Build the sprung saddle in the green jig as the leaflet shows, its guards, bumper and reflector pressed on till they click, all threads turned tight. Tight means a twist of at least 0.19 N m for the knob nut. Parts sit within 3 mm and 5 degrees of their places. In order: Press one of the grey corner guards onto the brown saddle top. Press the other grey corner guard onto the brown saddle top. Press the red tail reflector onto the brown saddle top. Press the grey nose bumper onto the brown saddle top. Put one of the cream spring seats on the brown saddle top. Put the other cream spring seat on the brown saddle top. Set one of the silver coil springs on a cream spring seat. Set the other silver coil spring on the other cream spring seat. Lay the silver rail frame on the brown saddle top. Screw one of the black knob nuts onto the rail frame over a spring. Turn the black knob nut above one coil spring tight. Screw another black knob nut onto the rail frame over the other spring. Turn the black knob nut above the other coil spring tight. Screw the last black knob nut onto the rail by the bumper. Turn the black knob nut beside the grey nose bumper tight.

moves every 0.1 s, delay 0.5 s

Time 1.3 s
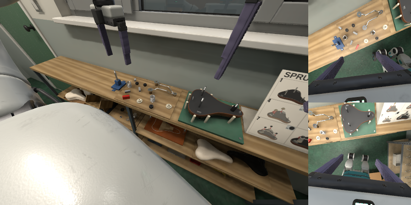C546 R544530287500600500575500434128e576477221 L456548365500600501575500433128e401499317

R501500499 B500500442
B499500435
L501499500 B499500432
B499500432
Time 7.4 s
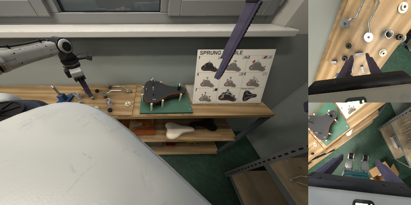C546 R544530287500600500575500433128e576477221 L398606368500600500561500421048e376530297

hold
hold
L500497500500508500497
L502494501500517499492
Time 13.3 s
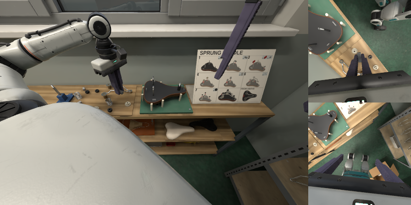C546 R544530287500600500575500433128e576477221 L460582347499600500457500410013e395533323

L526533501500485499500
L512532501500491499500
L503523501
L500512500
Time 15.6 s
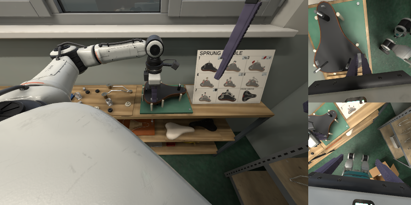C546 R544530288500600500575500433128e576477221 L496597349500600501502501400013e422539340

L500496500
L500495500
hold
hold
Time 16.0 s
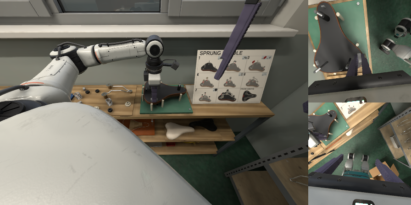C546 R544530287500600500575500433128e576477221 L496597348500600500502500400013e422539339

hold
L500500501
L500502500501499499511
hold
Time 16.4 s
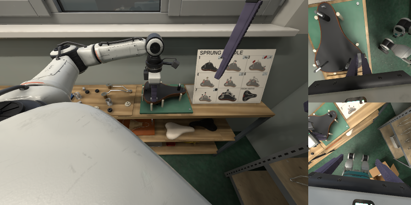C546 R544530287500600500575500433128e576477221 L496596348499600499502499400013e422539339

L500501500501500500500
hold
hold
L500500500
hold
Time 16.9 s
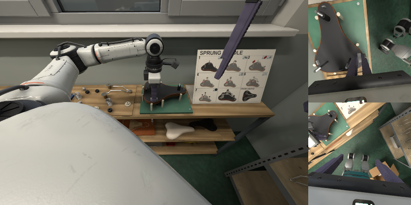C546 R544530287500600500575500433128e576477221 L496597348500600500503500400013e422539339

hold
L500491500
L500480500
L500465500500498500500
L496455500500494500503
L479464501500481499500
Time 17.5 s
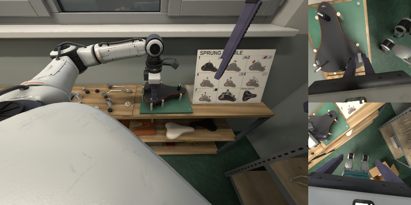C546 R544530287500600500575500433128e576477221 L496597348500600500503500400024e422539339

L460481502500469497506
L448498503501467496500
L444510503501469497500
L443514503501470498500
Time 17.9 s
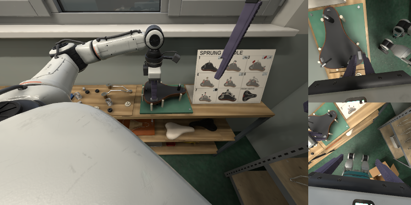C546 R544530287500600500575500433128e576477221 L496585348500600500505500400024e423535340

L443514503501471499504
L443514502502471499500e456498454
L443514502502471498503
L443514503502471498500
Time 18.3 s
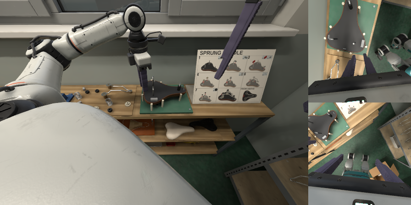C546 R544530287500600500575500433128e576477221 L477579349505600503547500412030e401534328

L443514504503470500500
L443514503503470500500
L443514503503471500505e486499458
L443514503503471500500e491501464
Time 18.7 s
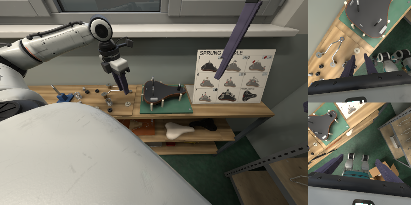C546 R544530287500600500575500433128e576477221 L452585350506600508581500442037e381533307

L443514503503471501500e493499467
L443513503503471501500e495498471
L443514503503471501505e497499477
L446516503503471502500e498502484
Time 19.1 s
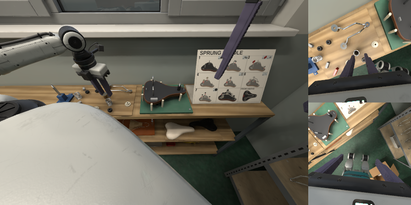C546 R544530287500600500575500433128e576477221 L426592352502599514599500485042e373531286

L452518502502472502500
L468518502502478502500
L484516501502485502500
L494509500501493501500
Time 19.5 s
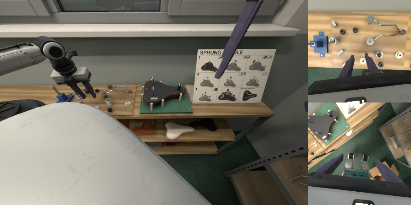C546 R544530287500600500575500434128e576477221 L401598353495598518596499530047e370531273

L499502500
hold
hold
hold
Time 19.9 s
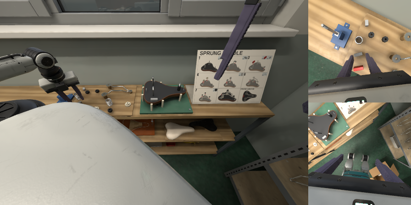C546 R544530287500600500575500433128e576477221 L383606354486598517578500563047e370532271

L501504501500499500500
L501508502500497500500
L500510502
L500509500
L500505500
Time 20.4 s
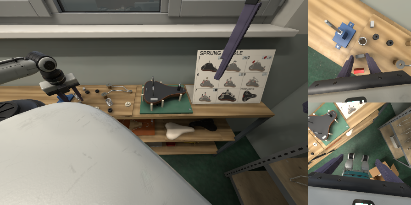C546 R544530287500600500575500433128e576477221 L382607354485597517576500566047e370532271

L500502500
hold
L500500500500500500460
L500500500500500500460
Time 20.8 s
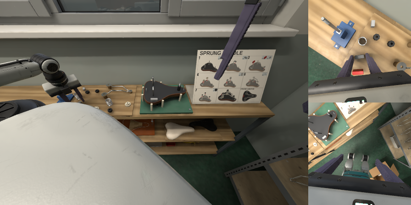C546 R544530287500600500575500433128e576477221 L382611355485597517574500568047e370532273

L500500500500500500460
hold
L500500500500500500460
L500500500500500500490
L500500500500500500490
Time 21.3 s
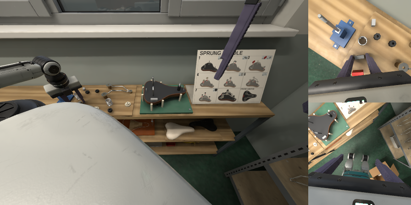C546 R544530287500600500575500433128e576477221 L382612355485597517574500568047e370532273

L500500500500500500490
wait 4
L502490500500502500500
L508481502500504500500
L525476508500506500500e502500513
L542476515499509500500e503503525
L553481518499510500500
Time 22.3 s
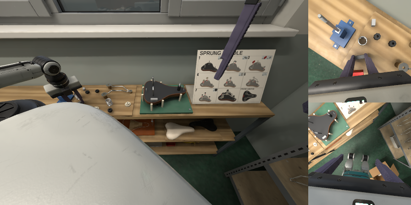C546 R544530287500600500575500433128e576477221 L382612355485597517574500568037e370532273

L558486519500510500500
L559488519500510500500
L559488520500509500500
L558488520500509500500
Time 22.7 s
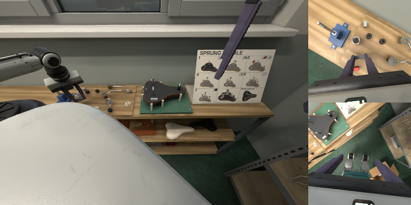C546 R544530287500600500575500434128e576477221 L396601359487597518581500559037e371532278

L558488520500510499500
L559488519501510499500
L559488519501509500500
L558488520500509500500
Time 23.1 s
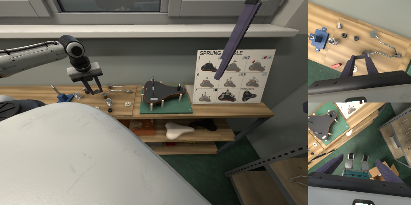C546 R544530287500600500575500433128e576477221 L419596367489597519588501547037e377532298

L558488520500510499500
L559488520501510499500
Re500501500 L559487520501510500500e547497531
L558488519501510500500
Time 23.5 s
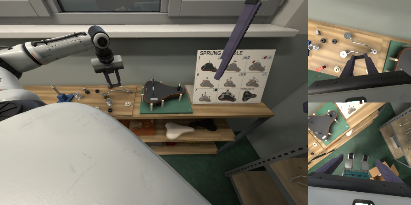C546 R544530287500600500575500433128e576477221 L449590376492597521595501532037e390533318

L557490519501510499500
L550506517501510499500
L539522514501510500500
L521527508501506500500
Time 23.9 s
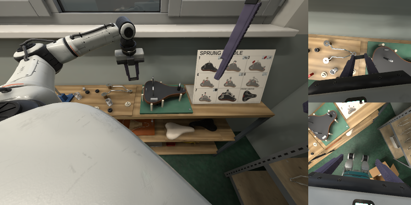C546 R544530287500600500575500433128e576477221 L472585384495598521598501519037e411534334

L506523503501502499500
L499514500
hold
hold
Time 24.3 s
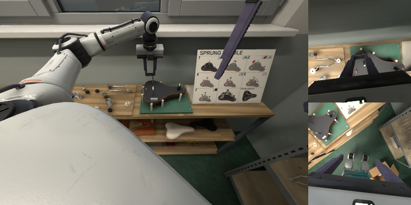C546 R544530287500600500575500433128e576477221 L494587391498598522600501504037e430534342

hold
hold
hold
L500500500
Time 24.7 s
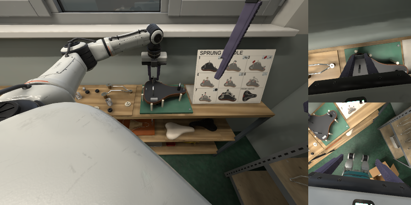C546 R544530287500600500575500433128e576477221 L495593392499597523600500502037e430537342

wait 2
L500501499
L499502499500501500500
L499505499
L500508499
L500510500
L500511500
L500511499
L500514499
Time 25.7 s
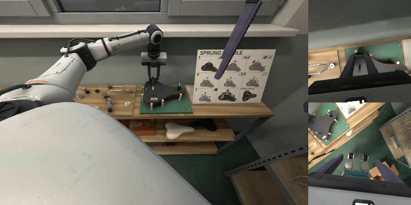C546 R544530287500600500575500433128e576477221 L495594392499597523600500502037e429537341

L499515499
L500513499
L500509499
L500505499
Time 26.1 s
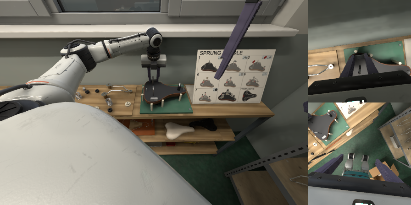C546 R544530288500600500575500433128e576477221 L495596392500597523600500502037e429538342

L500500499e499495500
L500496499
L500496500
hold
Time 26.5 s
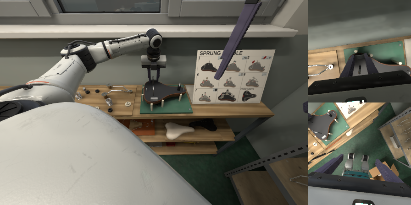C546 R544530287500600500575500433128e576477221 L495597392500597523600500502037e429538342

hold
hold
L501500499
L500501499499500499511
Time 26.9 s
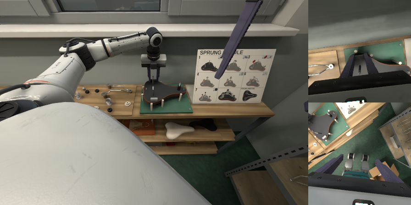C546 R544530287500600500575500433128e576477221 L495596392499597523600500502037e429537341

L500501499
hold
hold
hold
hold
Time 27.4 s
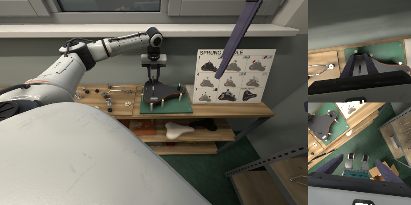C546 R544530287500600500575500433128e576477221 L495596392500597523600500502037e429537341

hold
hold
L500492500
L500480500
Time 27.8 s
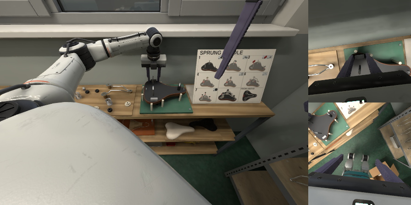C546 R544530287500600500575500433128e576477221 L495596391500597523600500502048e429537341

L500464499
L497455496499502500496
L481465486498508501500
L463481477497513501494
L452498475496514500500
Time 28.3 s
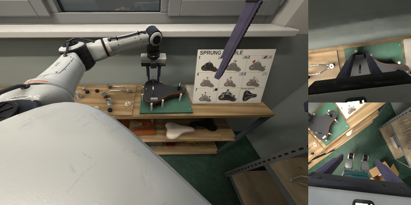C546 R544530287500600500575500433128e576477221 L495592392500597523600500502048e429536341

L448510475496512501497
L447516475496512501500
L447516475496512501500
L447515476496512501500
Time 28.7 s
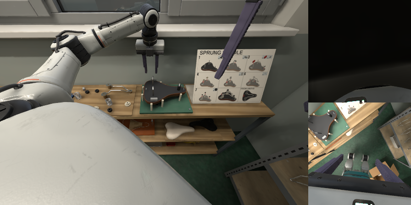C546 R544530287500600500575500433128e576477221 L487577386502598521600500490042e421532339

L447515476496512502495
L447515476496512502500
L447515476496512501500e468499458
L447515476497512501500e473501457
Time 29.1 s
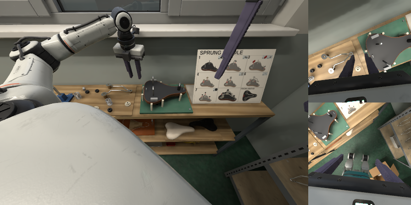C546 R544530287500600500575500433128e576477221 L464582375505599515596500472039e399534326

L448514476497512502495e477501457
L448514476497512502500
L448515476497512502500
L447514476497512503500
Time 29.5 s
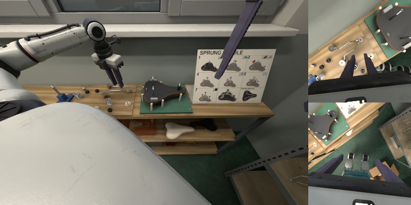C546 R544530287500600500575500433128e576477221 L440589364505599510589500454034e382533307

L448514477498512503495e492499463
L450515478498512503500e494502465
L454515480498511502500e497500472
L467515485498509502500e498501480
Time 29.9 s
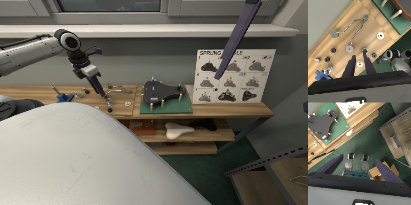C546 R544530287500600500575500433128e576477221 L414596352504600504577499437029e373532287

L482513491499506502500e499502490
L493508497e500500497
hold
hold
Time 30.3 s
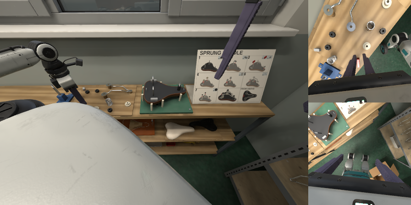C546 R544530287500600500575500433128e576477221 L394602344502600501567500425024e370532272

L500499500
hold
hold
hold
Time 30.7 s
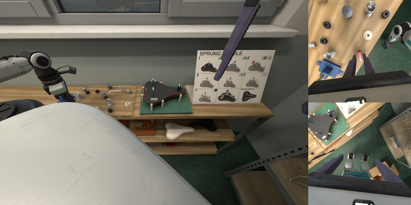C546 R544530287500600500575500433128e576477221 L389606341500600500562500422024e370533269

L501505500499501500500
L501510499
L500512499
L500511500
L500506500
L500502500
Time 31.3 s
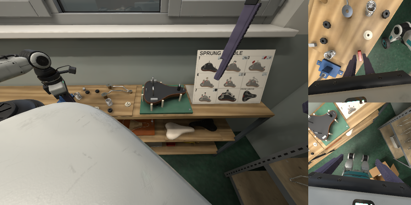C546 R544530287500600500575500433128e576477221 L390607341500600500562500422024e370533269

hold
L500500500500500500475
hold
hold
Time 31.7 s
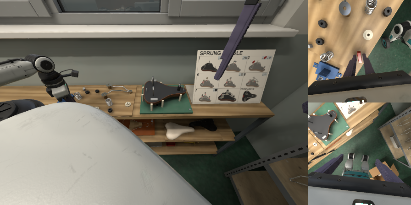C546 R544530287500600500575500433128e576477221 L390611341500600499562499421024e370533270

hold
hold
hold
hold
hold
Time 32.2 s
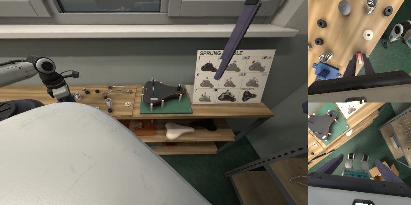C546 R544530287500600500575500433128e576477221 L390611341500600499562499421013e370533270

L501492500500499500500
L504483501500497500500
L516476505500492500500
L532474510500487500500e501499517
L544480513500486500500e504501530
L551488516500487500500e506499537
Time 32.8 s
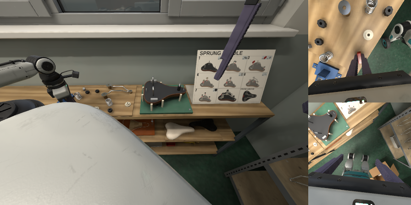C546 R544530287500600500575500433128e576477221 L390611341500600499562499421013e370533270

L554492516500487500500e509501542
L554492516500486500500
L554491516500486499500
L554492516500486499500
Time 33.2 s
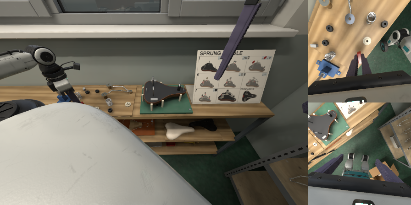C546 R544530287500600500575500433128e576477221 L400601344500600500573500431013e371532277

L554492517500486500500
L554492517500487500500
L554492516500487499500
L554492516501486499500
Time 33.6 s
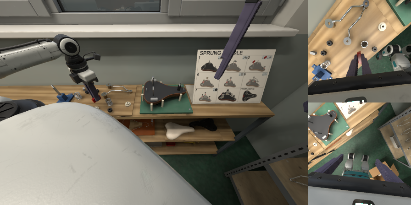C546 R544530287500600500575500434128e576477221 L424596351499600500585501448013e376532297

L554492516501486500500
L554492516501486500500
L552495516501487499500e543500530
L547499515501487499500e540499524
